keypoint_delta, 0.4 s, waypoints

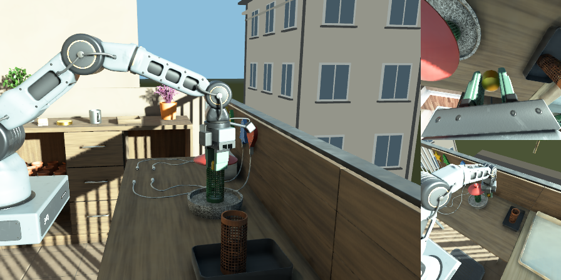R 19 271 930, 0 100 0, 57 0 -82, 28. Camera 456, 0 22 98, 100 -1 0

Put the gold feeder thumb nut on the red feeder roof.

R500436580510500472489500531
